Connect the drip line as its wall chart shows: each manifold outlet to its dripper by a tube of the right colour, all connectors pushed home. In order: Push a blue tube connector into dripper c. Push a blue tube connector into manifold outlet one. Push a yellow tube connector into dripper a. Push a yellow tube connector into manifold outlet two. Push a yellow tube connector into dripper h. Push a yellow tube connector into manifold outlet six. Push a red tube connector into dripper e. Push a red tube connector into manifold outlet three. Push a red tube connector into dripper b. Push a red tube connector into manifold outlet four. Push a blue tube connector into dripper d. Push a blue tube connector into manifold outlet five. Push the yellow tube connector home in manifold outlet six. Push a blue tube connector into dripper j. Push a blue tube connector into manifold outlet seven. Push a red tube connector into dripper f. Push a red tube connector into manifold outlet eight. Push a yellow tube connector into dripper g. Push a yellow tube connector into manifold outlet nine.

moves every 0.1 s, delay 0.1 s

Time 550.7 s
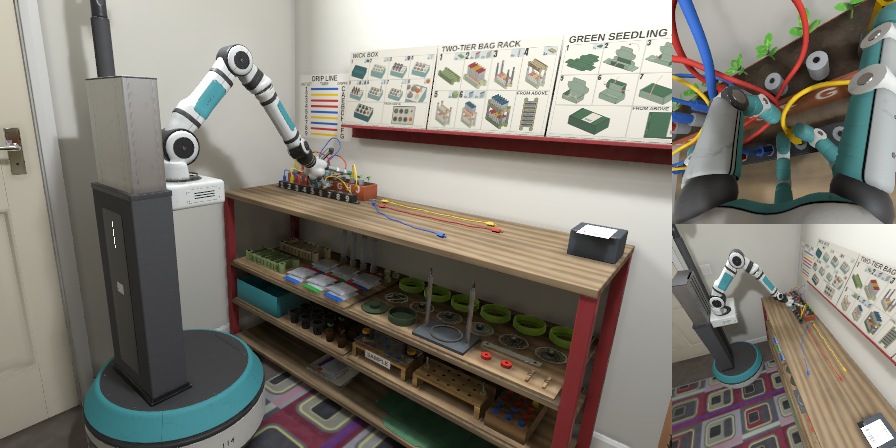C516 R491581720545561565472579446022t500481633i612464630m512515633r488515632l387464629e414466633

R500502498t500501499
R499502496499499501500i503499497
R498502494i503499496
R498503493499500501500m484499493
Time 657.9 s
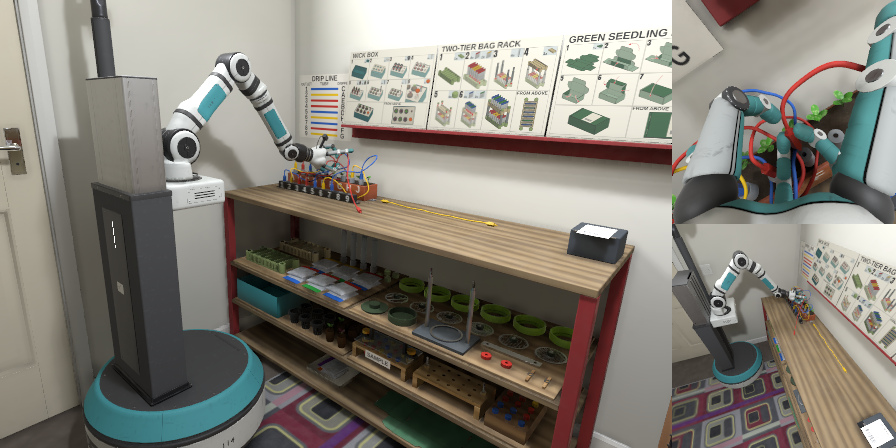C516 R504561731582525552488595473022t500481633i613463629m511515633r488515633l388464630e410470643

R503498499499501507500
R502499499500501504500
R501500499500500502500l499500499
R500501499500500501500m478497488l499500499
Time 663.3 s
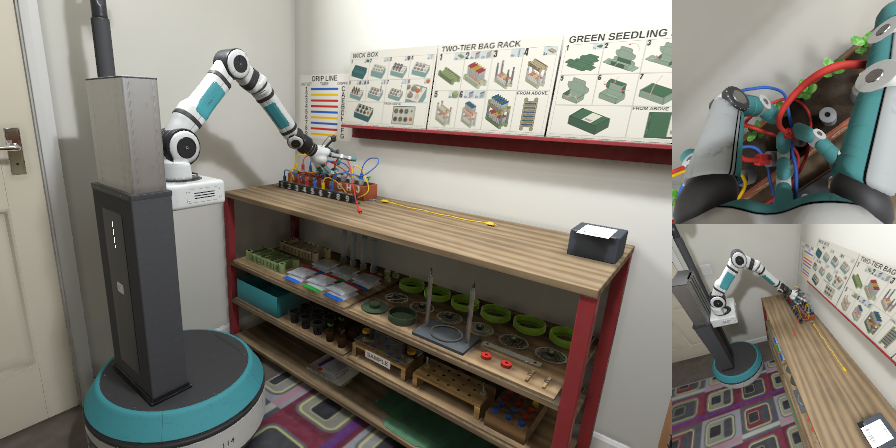C516 R503568730572554544461584462021t500481633i613463629m511515632r489515632l382461623e409468640

R498507495r525505491l496501494
R497507496l496501494
R497508497r525506491l496501494
R498509497l496501494
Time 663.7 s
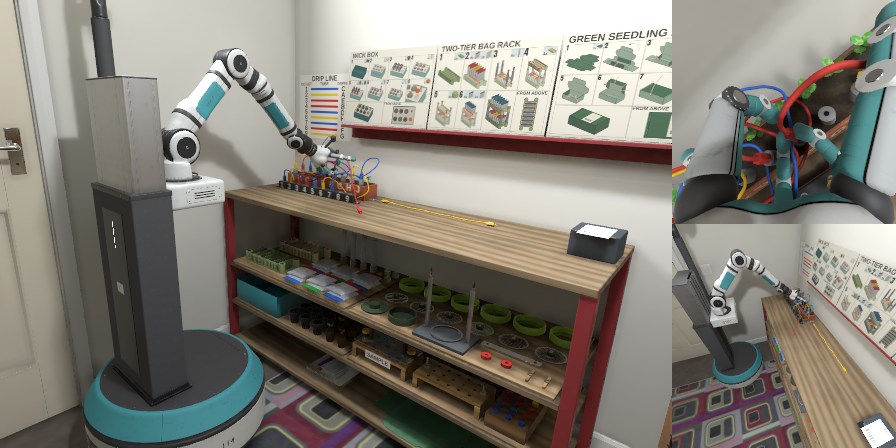C516 R502568730572554544461584462021t500481633i613463629m511515633r489514632l382462624e409468641

R498509496r525507491l496500494
Rm478506494l496500494
Rl496500493
Rl496500493
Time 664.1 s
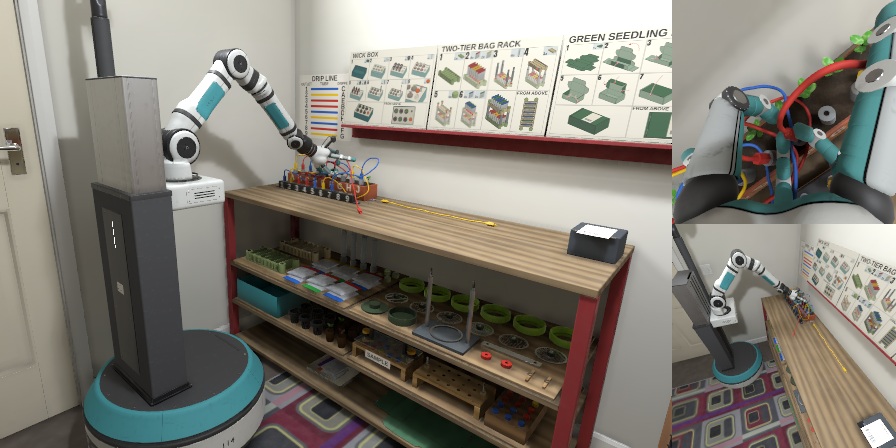C516 R502568730572554544461584462021t500481633i613463629m511515633r489514632l382462624e410468641

Rm478506493l496500493
Rr525508492l496500493
Rl496500493
R498507496t500497500m480509493r523511492l495501493
R498506496t500494500m482512494r520515493l495501493
R498504496t500491500m485516494r517519493l495501493
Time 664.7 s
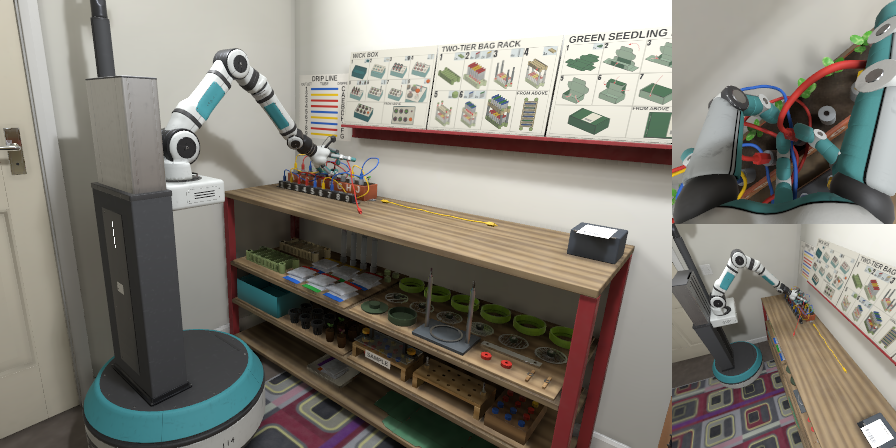C516 R503568730572554544461584462025t500479633i613463629m511517632r488516631l382462624e410468641

R498502496t500490500m489518495r515521494l496500493
R497502495m490517495r514520494l496500493
R496503494m489515495r513518495l496499493
Rm489512496r513517496l496499493
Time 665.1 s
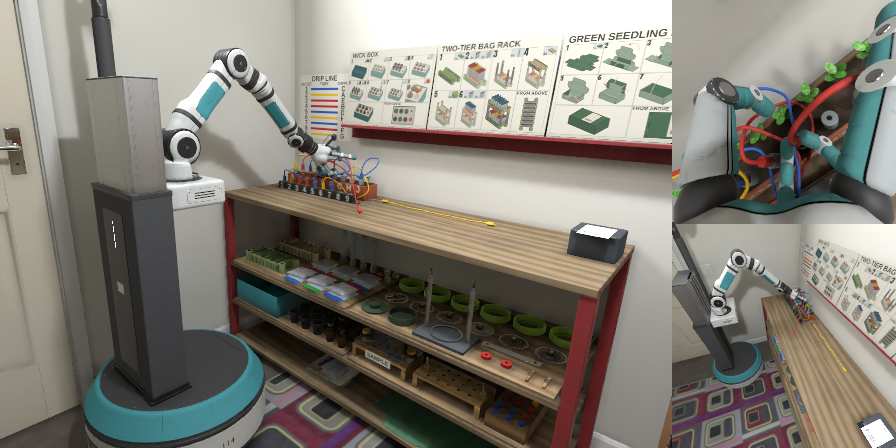C516 R504566731572553545462584462046t500469633i613463629m512530631r488526630l382463624e409468640

Rm490509497r511515497l496499493
R494506492m491507498r510513498l497498494
Rm491506498r510513499l497498494
Rm492504498r509512499l497498494
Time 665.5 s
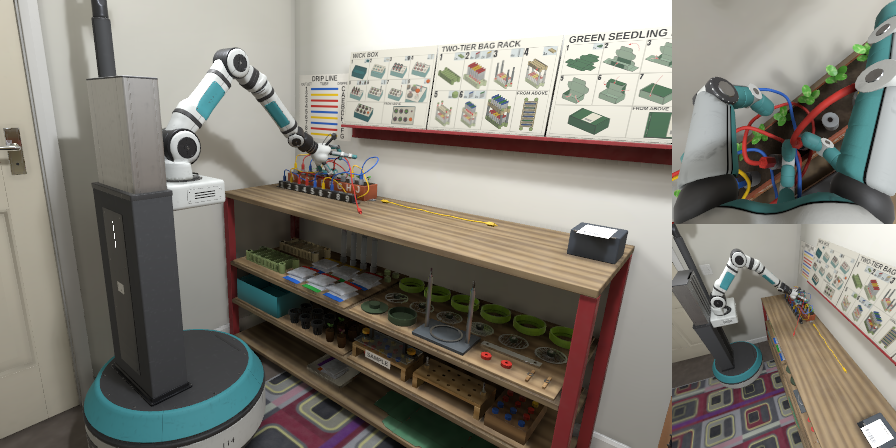C516 R504565731572553545462584462049t500469633i613463629m512532632r487529631l381462623e409467640

R495506492m493503498r509511499l497499494
R495506493m494502498r508511500l497499495
Rm494501498r508510500l497499495
Rm495501498r507509500l497499495
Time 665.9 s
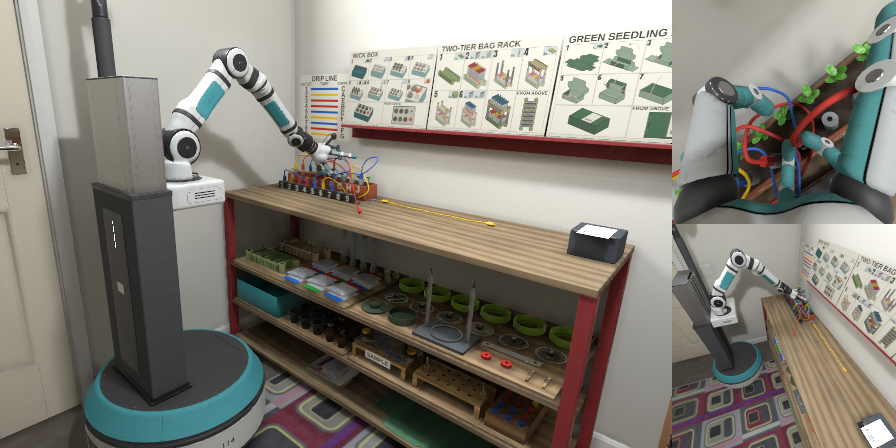C516 R503565731572553545462584462049t500469633i613463629m513532633r486530632l382462623e409467640

Rm495500498l497499495
R496506493m496499498r506508500l497499495
Rr506506499l497499494
Rm500496499r505503499l497499494
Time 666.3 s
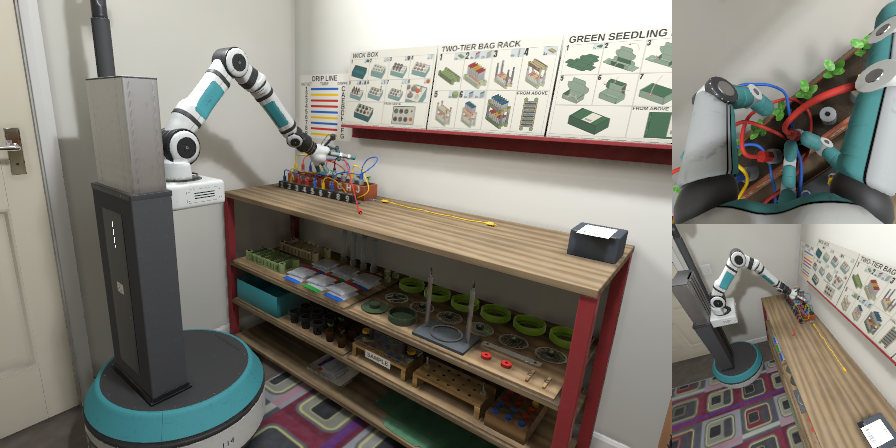C516 R502566730571554545461584461050t500469633i613463629m510531631r489534632l382461624e409467639

Rm505496501r501500500l497500494
Rm507497501r499499500l497500494
R501500498501500501500m506497501r498498500l496500494
R502497499502501501500r499498500l496500494
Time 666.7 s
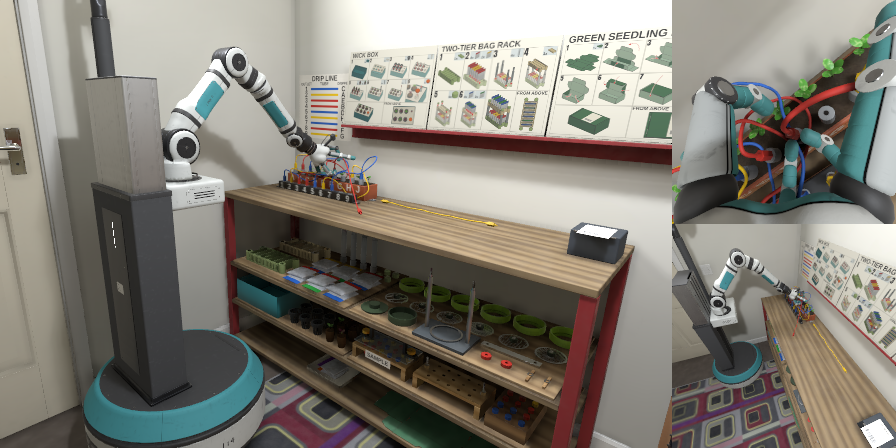C516 R502566730571555545460583462049t500469633i613463629m516527632r488532632l382462624e409467639

R502493500504503502500m502499500r498497500l497500494
R503490501505504503500r499497500l497499494
R503489502505504503500t500502500m499498500r495495500l502500502
R502493500504502502500t500505500m498496500r495496500l504501504
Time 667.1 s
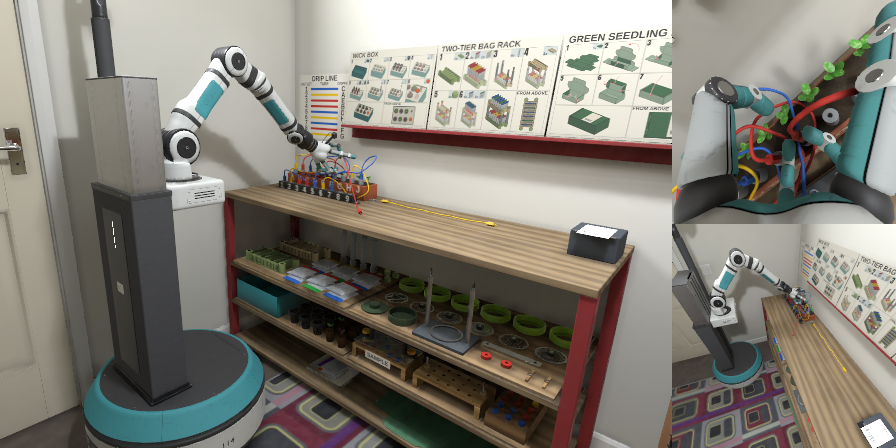C516 R503562731571554544455584469047t500469633i613463629m518525632r485529632l383462625e408466639

R500498499502501501500t500508500l504501504
Rt500507500m497496500
Rm497496500
Rt500500499m499498500
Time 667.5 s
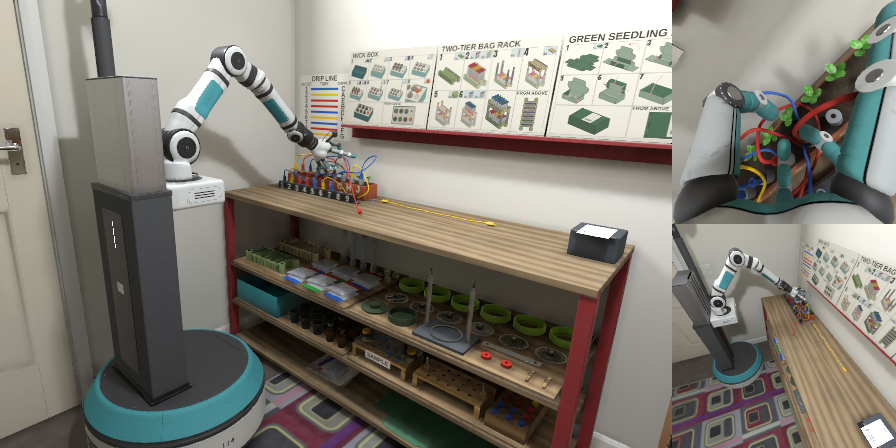C516 R503562731571554544454584471038t500477633i613463629m515521633r481526632l389464631e408466639

R500502497t500503498i499501501m498498498r502496499l499499499
R500504497t500499500i501500500m499499500r500499500l498499498
R499506497t500503501m497497500r502497500
R499508497t500503501m496494501r504496501
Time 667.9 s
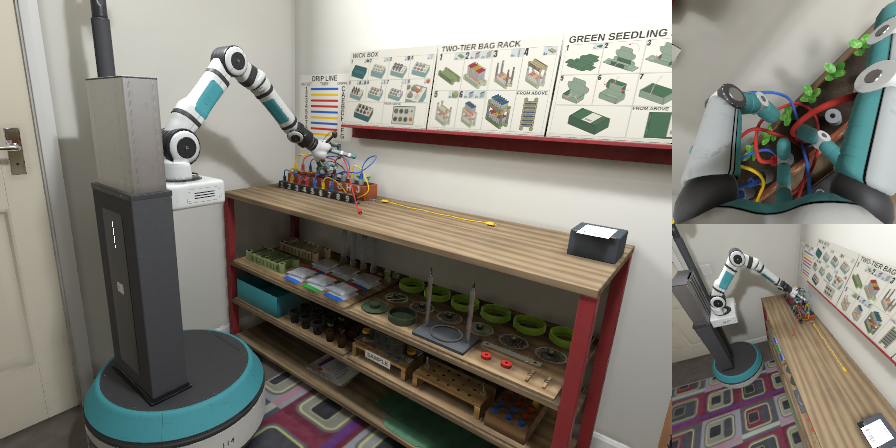C516 R503562731571554544454584471035t500478632i613463629m514519632r482524632l389464631e408466639

R499508497t500504500m497496500r506493500
R499508497t500504500m497496500r506491500
R499508497t500504500m497497500r506491500
R499509496t500504500r503496500
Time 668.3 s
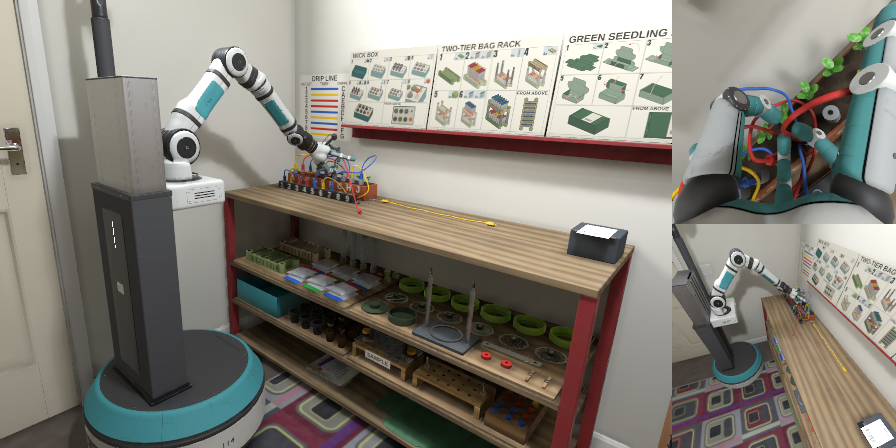C516 R502565730571554544454584471018t500483633i612464630m511511631r488515633l389464631e409467640

R500510496t500501500m499502501r503498499
R500511496t500506496i499500501m495499498r505496496l500501500
R500512497t500510493i496501504m492497496r507494494l503501503
R500512497t500508495i493502506m493499498r506496496l506502505
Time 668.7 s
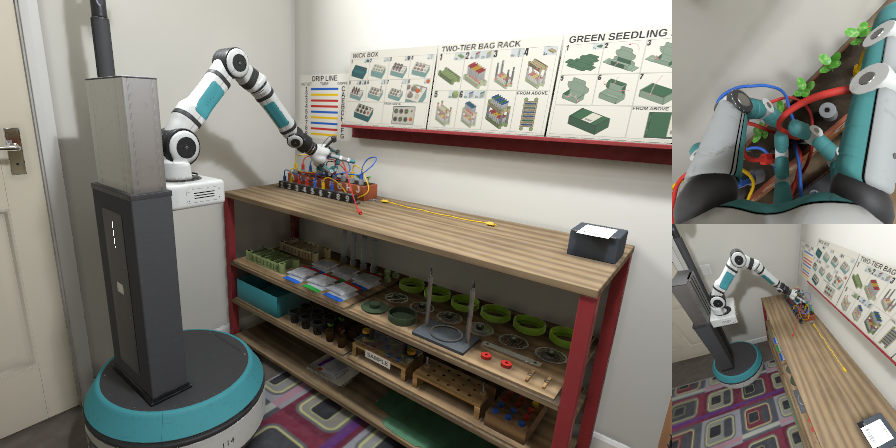C516 R502568730571554544454584471007t500490629i611464631m510503627r489508630l391464632e409468640

R500511497t500495504i502499498m499509506r502503504l496499496
R500511498i505499495m499511508r502505505l494499494
R500511498t500493505i506498494m499514509r502506505l493499493
Rt500498501i503499497m498516509r504505502l495499495
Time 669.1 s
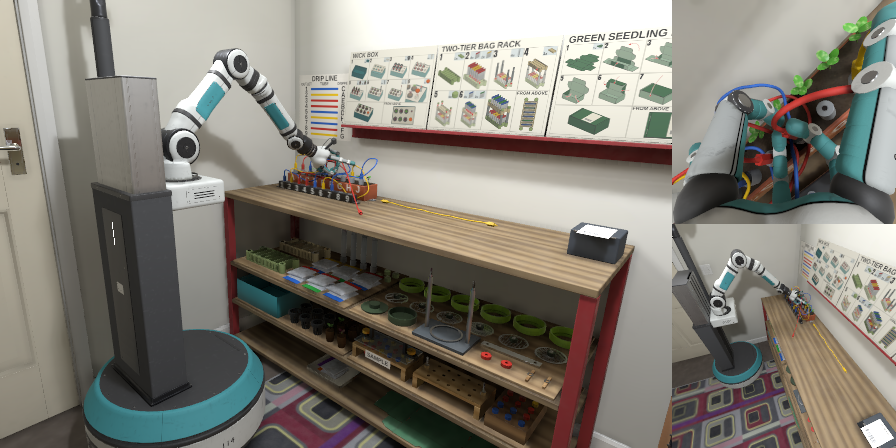C516 R502570729571554544454584471014t500485633i613463629m512508632r487508633l388463629e410469641

Ri501500499m496511504r505505501l496500497
Rt500501499m495507502r506505501
Ri499501501m494505500r506505500
Rt500498500m496506499r505508500l500502501
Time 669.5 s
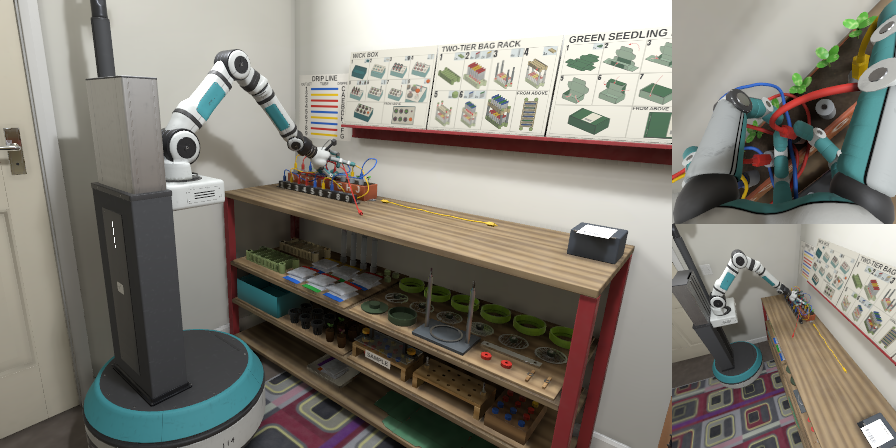C516 R502570729571554544454584472018t500485633i613463628m512515636r488510634l384462626e410469641

R499502498t500494500m498509498r503511500l501502501
R499501498t500491500m500511497r501515499l501502502
R499501497t500490500m502513497r499518499l501502501
R499501497t500489500m505513497r496518498l501502501
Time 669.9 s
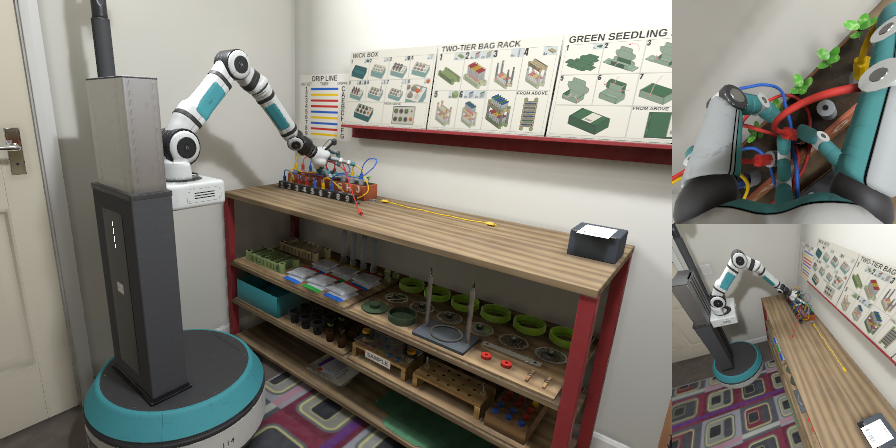C516 R503570730571554544454584471035t500476633i613464629m513525633r486521632l386463628e410468641

R499501497m505510498r496516499
Rm505506498r496513500
R498502497m503502499r496510502l500501500
R498502497m503500500
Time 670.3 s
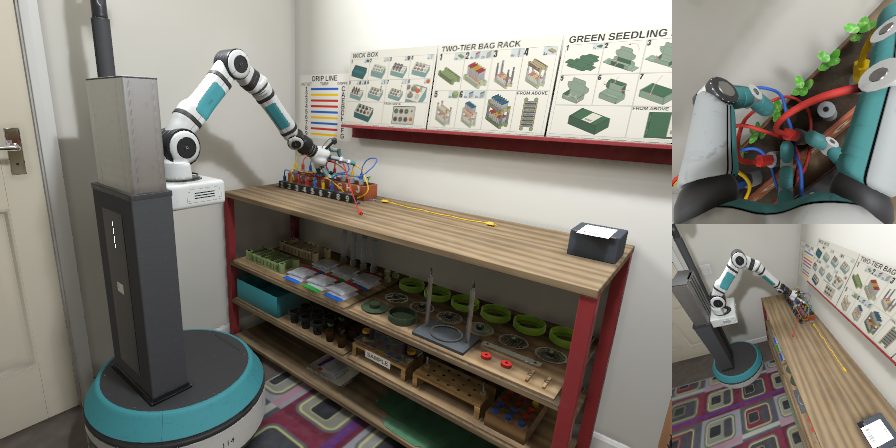C516 R503569730571554544454584471054t500469633i613464629m519533631r483531630l387464629e410468641

R499501497m502498501r497505503
Rm501497502r498502503l500500501
Rm500497502r499498503
Rm500497501r500496501
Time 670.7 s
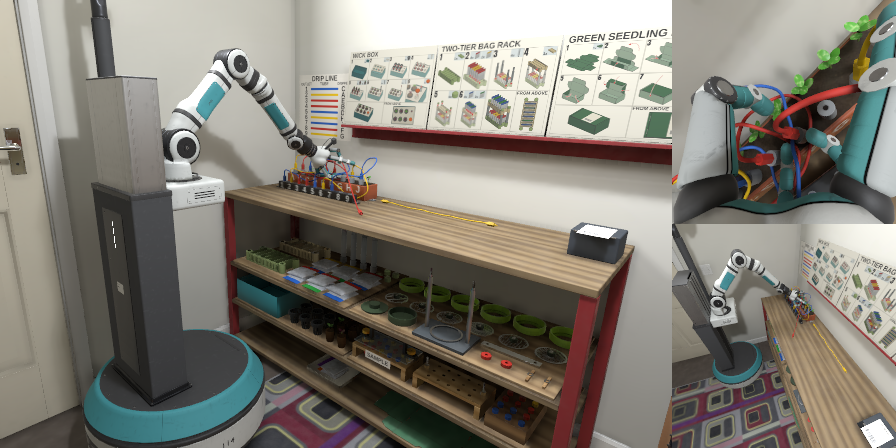C516 R502569730571554544454584471055t500469633i613464629m520529632r480534634l387464629e410468640

Rm500497501r501495501
Rm499497500r501494499
Rr502494499
Rr502494498l500500499
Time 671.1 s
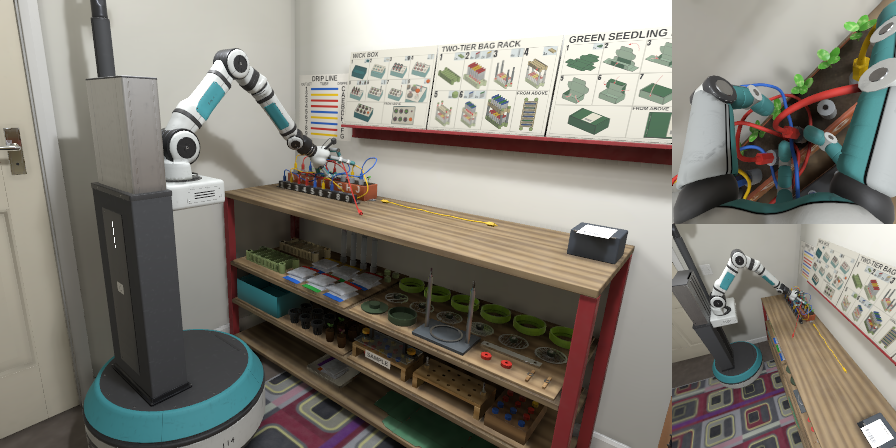C516 R502569730571554545454584471050t500468633i613464629m519525633r480529634l387464630e410468640

Rr502495498
Rr502495498l499499499
Rr503496498
Rl496498495
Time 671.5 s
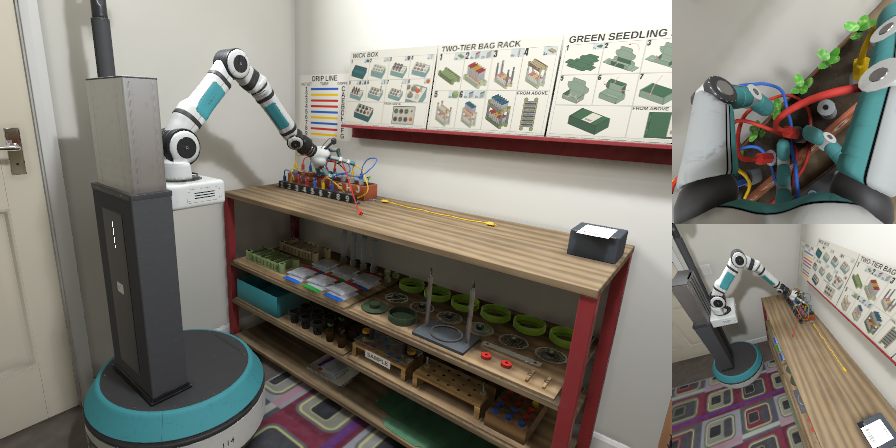C516 R502569730571554545454584471048t500468633i613464629m519525633r480526633l388463630e410468640

R501497498r503497498l498500497
R501493498l498500497
R502488498
R503484499t500499500r501499500
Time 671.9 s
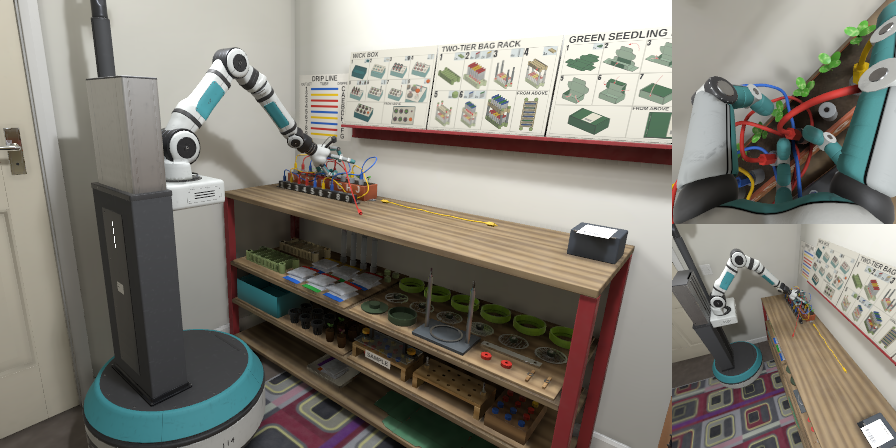C516 R503566730571554544454584471045t500468633i613464629m519525633r483523632l389464631e409467639

R503486500t500503500m497497500r502498501l498499498
R501493499t500506500m497496500r502497501
R500499498t500509500m497496500r503497501
Rm497496500r503496500
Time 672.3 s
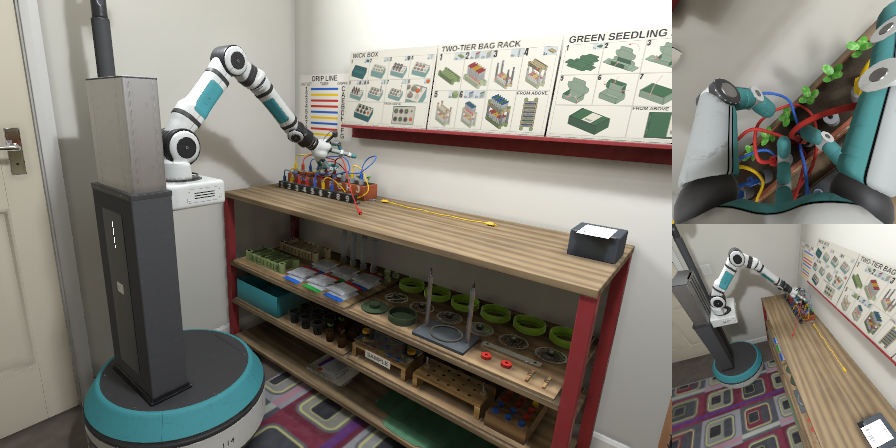C516 R503562730571554544454584471037t500474633i613464629m516522633r485521633l389464631e408466638

Rt500501500m499498500r501499500
Rt500503498i498500502m498497498r502497498l499500499
R500503498t500501500i500500501m499499500r501498500l498500498
R499505497t500505500m497496500r503496500
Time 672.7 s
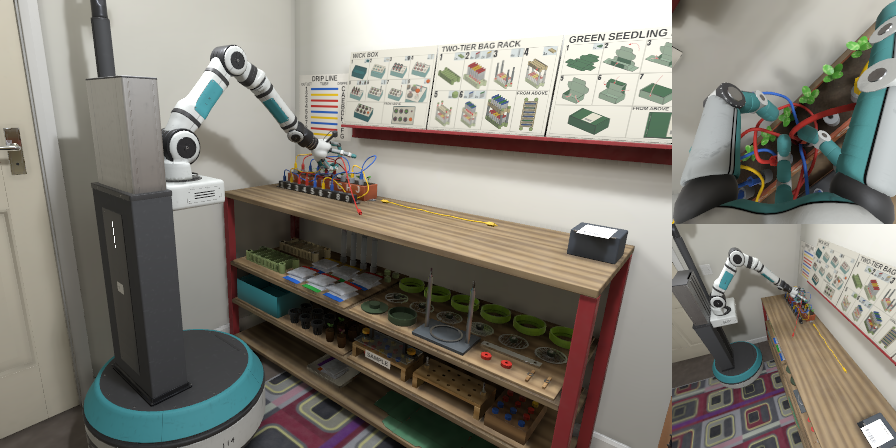C516 R503562730571554544454584471030t500478632i613464629m514519632r487518632l389464631e408466638

R499507497m496494501
R499507497t500504500m497496500r503496500
R499508497t500504500m497496500r503496500
R499508497t500501500m499499500r500499500
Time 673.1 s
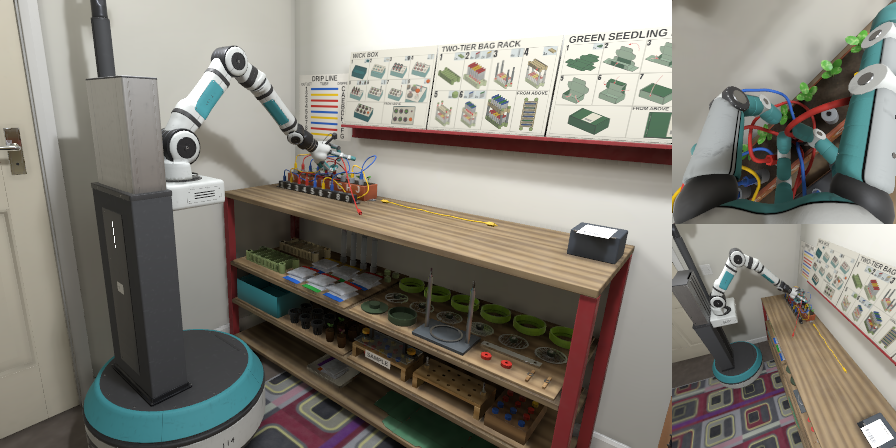C516 R503564730571554544454584471020t500482632i611464631m511514633r490514633l390465632e408466639

R499508497t500506496i499500500m496495496r503496496l499499499
R499508498t500510493i497501503m493492494r506493494l502500502
R500509498t500510493i494502505m493493494r507494494l505501504
R500510498t500505497i494502505m494496496r506496497l507502506
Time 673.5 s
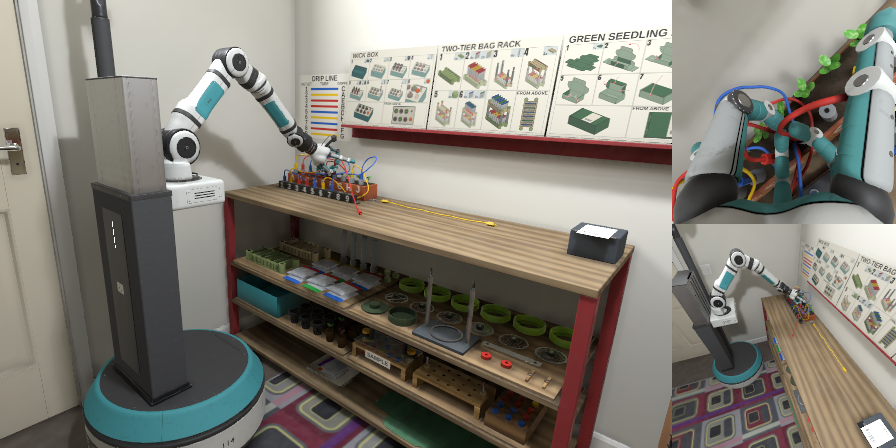C516 R502567730571554544454584471005t500492627i607465634m509506629r490506628l392464633e409467640

R500510498t500500501i493502505m495500499r505500499
R500512498t500496504i494502505m497504503r503504503l506503505
R500512498l506503504
R500512498t500498503r502507505l502501502
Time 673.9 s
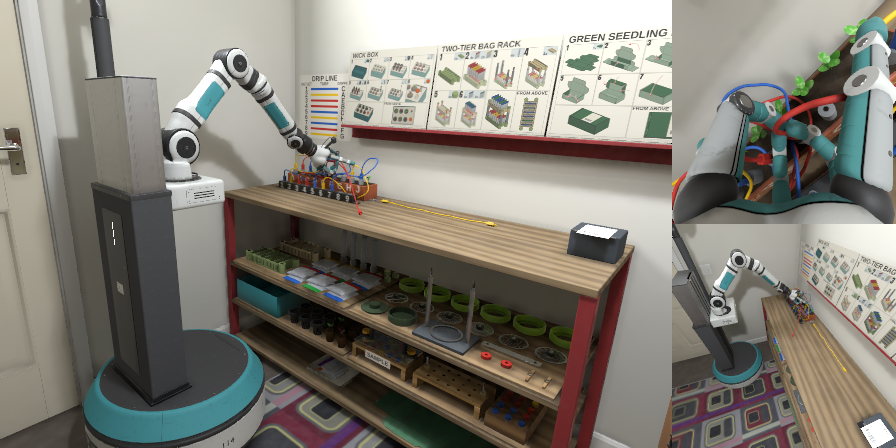C516 R502568730572554544454584471004t500489629i603466638m509502627r491503627l398467639e410468640

R500512498t500497503i511498491m500509506r500509506l489497490
R500512498i512497489m500511507r500511507l485496487
Ri512498489m500513508r500513508l487496488
Ri508499492m499514508r501513508l491498491
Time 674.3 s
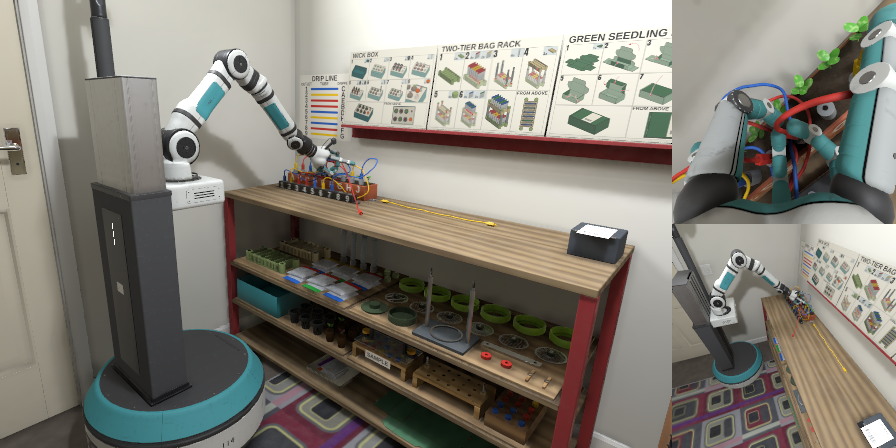C516 R502569730572554544454584471009t500486632i611463630m511503628r489504629l388463630e410468641

Ri501500499m499515508r502513508
Ri498500502m499516508r502514508l497500497
Ri497500503m498516508r503515507
R500501498500500500500m498518508l498500499
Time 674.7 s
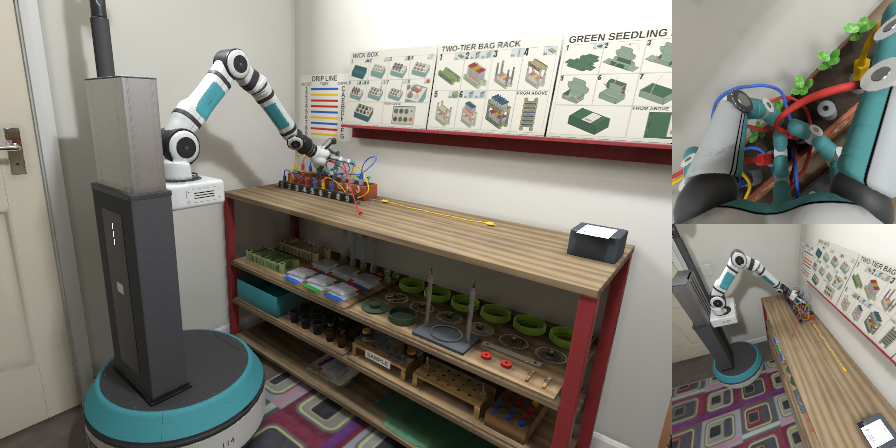C516 R503569730572554544454584472014t500486632i614463628m511505629r487514636l384462625e410468641

Rm497519509r507508501l499501500
Rm498517508r508504499l501501502
Rm496517507r508500497l503501503
Rr509498496l503501503
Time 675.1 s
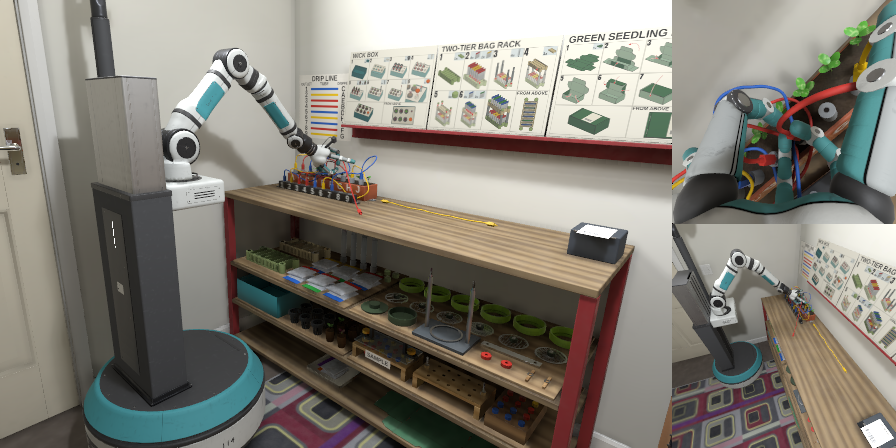C516 R503567730572554544454584472019t500486632i613463628m511510632r488520638l385463627e409468640

Rm495517507r509497495
Rr510495493
Rm494518506r511494492
R500506498t500497500m496521506r509495491l498499498
R500504498t500493500m498525505r507498491
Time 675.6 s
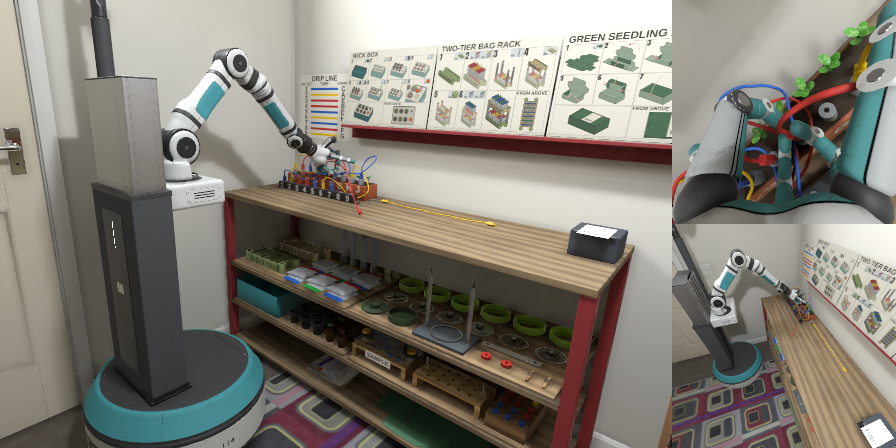C516 R503567730572554544454584472019t500485632i613463629m511510632r488519637l388464630e409468640

R500502497t500491500m500529505r505501491l499499498
R499501497t500489500m503532503r502504491l501500500
R499498498t500492500m503523499r501506494l500500499
R499496497t500495500m503512498r500506496l497499497
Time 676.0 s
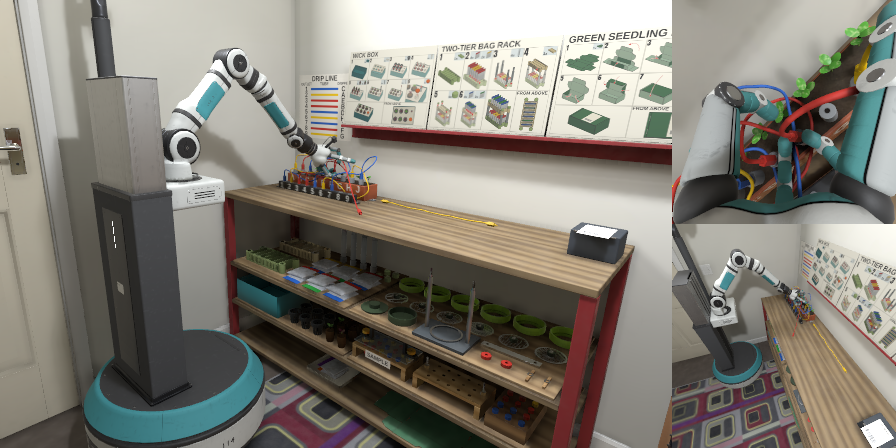C516 R503567730572554544454584471046t500473632i613463629m514538635r488522629l390464632e409467640

R499497497m503505499r499504499l496499496
R500498497m502490499
R498498496m501482498r497500503
R495497494m500483498r496498504
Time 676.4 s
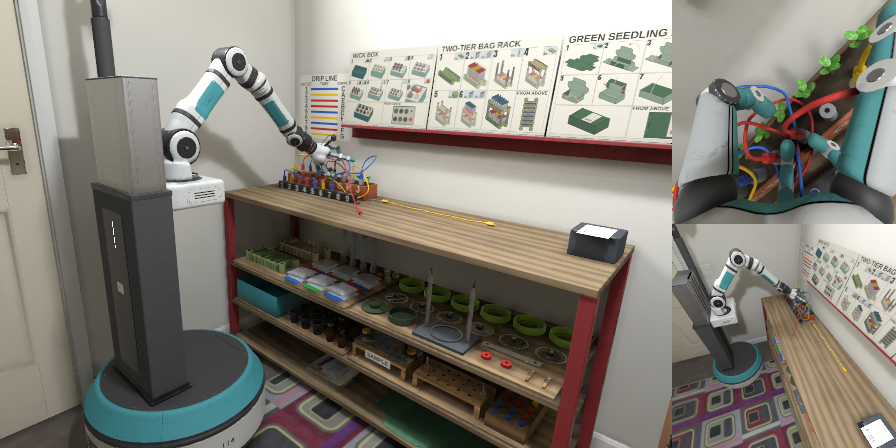C516 R502565729572554544454584471048t500471632i613463629m517535634r486526628l390464631e408466639

R491495492m500489498r497498504
R487494488m500495499
R483493482
R478490476
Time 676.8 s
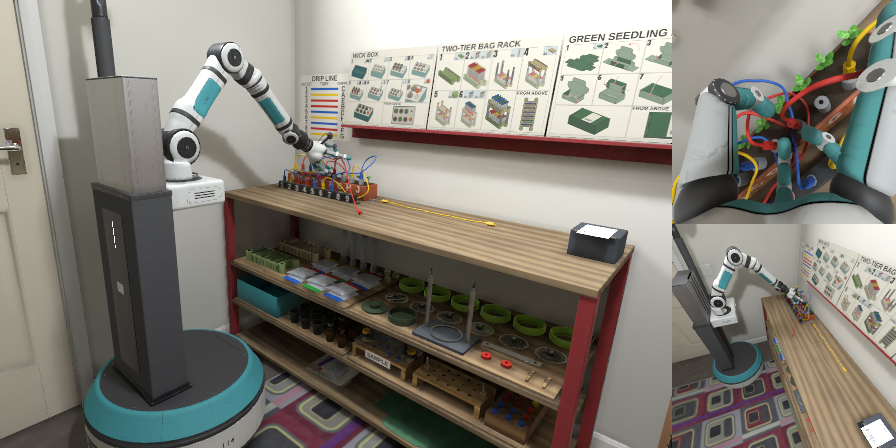C516 R496562725572554544454584471043t500471632i613463629m517524632r483524632l390464632e404462635

R474487470
R472486466
R472486465501501501500
R475486467504504503500
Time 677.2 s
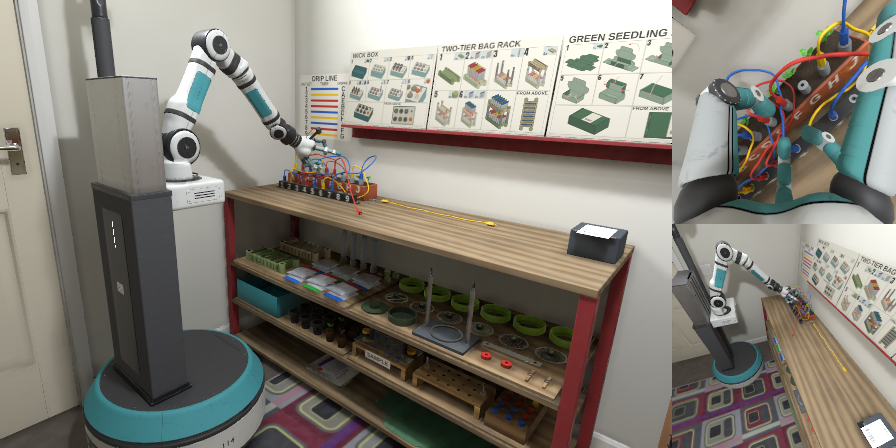C516 R483556712572554545454584472042t500471632i613463629m517524632r483524632l390464632e393453623

R479488470508508506500
R486490473513514510500
R491492475517519512500
R495494475520521514500
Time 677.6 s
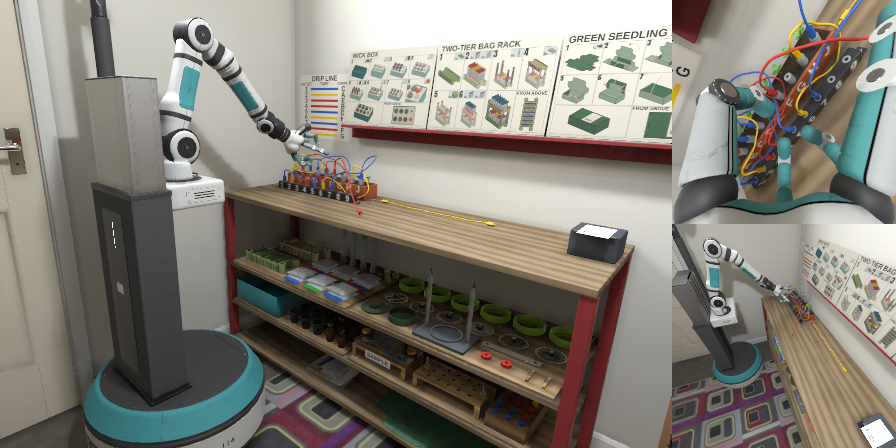C516 R476551701573555541441580498042t500471632i613463629m517524632r483524632l390464632e385449612

R497495474521522514500t500501500l497499497
R498496473521524514500t500503499i497501502m499498499r501498499l499500499
R499498472520524514500t500501500i500500501m500500501r499500500l497499497
R501498471520524513500m499499500r500499500l496499496
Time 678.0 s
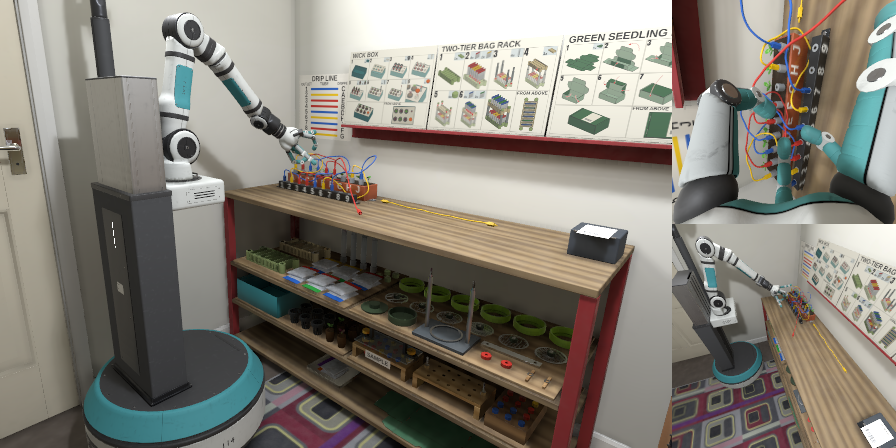C516 R474548689574558533433560544040t500473632i611464630m517523632r483523632l390465632e380447605

R502499470520525512500r500500501l496499496
R504500470519525511500
R505501471519526511500
R506501472519526510500
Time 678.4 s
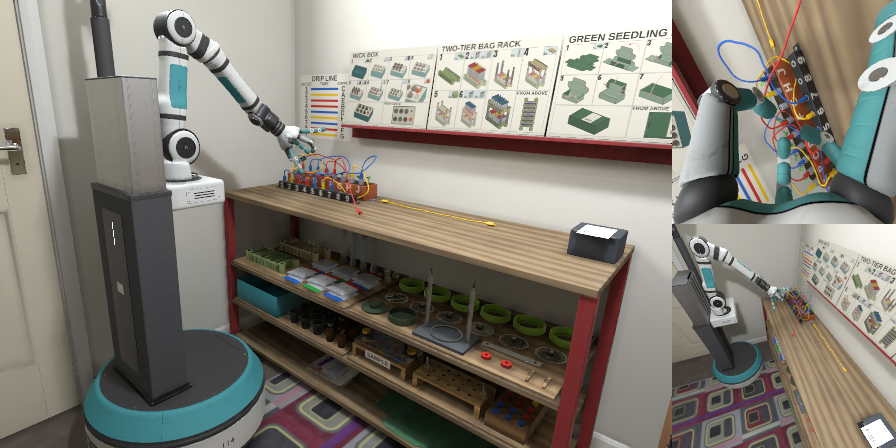C516 R475548677575562523450530581040t500472632i612463629m516523632r483523633l390465632e376447600

R508502472518527509500
R510503472518527509500
R511503473518527509500
R513503474517528508500
